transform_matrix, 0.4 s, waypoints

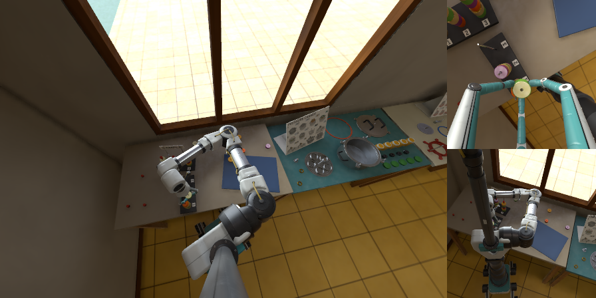R 306 32 177, 0 -1 -100, -100 -9 0, 36, tips 0 -23 199, 21 13 199, -21 12 199. Base. Camera 35 -42 1094, 40 -26 -88, -55 -83 0
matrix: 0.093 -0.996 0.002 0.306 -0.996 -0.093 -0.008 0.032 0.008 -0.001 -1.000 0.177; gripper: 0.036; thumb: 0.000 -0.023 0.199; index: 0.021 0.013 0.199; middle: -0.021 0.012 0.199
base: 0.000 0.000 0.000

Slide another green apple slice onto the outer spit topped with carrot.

matrix: 0.093 -0.996 0.001 0.290 -0.996 -0.093 -0.002 0.081 0.002 0.000 -1.000 0.176; gripper: 0.021; thumb: 0.000 -0.014 0.196; index: 0.008 0.005 0.195; middle: -0.007 0.005 0.195
